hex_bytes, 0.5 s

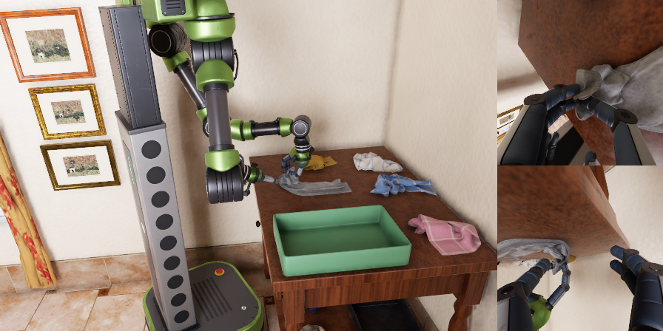R 25 718 1352, 40 56 72, -87 0 49, 89, tips 0 -54 146, 12 52 147, -12 53 147. L 131 723 1418, -37 81 45, 51 58 -63, 0, tips 0 5 141, 12 -8 144, -12 -8 144. Base. Camera 1542, -2 43 90, 100 5 0

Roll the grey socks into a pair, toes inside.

80080080080080080049C80080080080080080080080080080091476BB4381E803FFF800800800800800800800800800800800800
